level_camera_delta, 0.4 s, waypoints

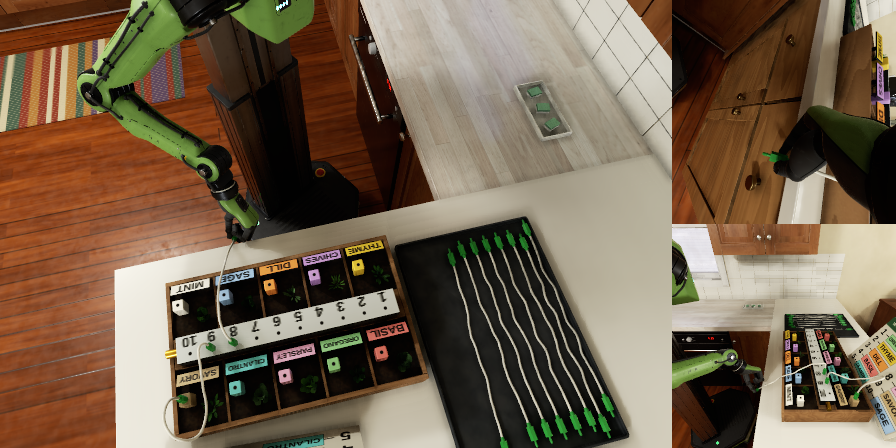R -287 1038 462, -42 82 -40, 90 31 -31, 2, tips 15 34 124, 16 59 125, 6 43 74, -10 40 66. Base. Camera 1934, -2 90 43, 100 2 0

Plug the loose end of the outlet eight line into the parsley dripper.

R526455519501496489498t502518494i503483494m500500495r500500496 B500500500
